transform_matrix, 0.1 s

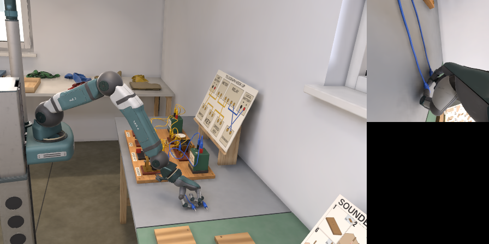R 559 -457 4, -1 -61 -80, 100 -5 2, 1, tips 18 35 106, 19 58 108, 6 44 65. Base. Camera 38 -1443 755, 39 86 -33, 92 -39 7
matrix: 0.056 0.998 -0.013 0.559 0.794 -0.053 -0.606 -0.457 -0.605 0.024 -0.796 0.004; gripper: 0.001; thumb: 0.018 0.035 0.106; index: 0.019 0.058 0.108; middle: 0.006 0.044 0.065
base: 0.000 0.000 0.000

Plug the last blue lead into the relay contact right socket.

matrix: 0.057 0.998 -0.013 0.559 0.794 -0.053 -0.606 -0.457 -0.606 0.024 -0.795 0.015; gripper: 0.000; thumb: 0.019 0.044 0.102; index: 0.021 0.050 0.104; middle: 0.006 0.045 0.063
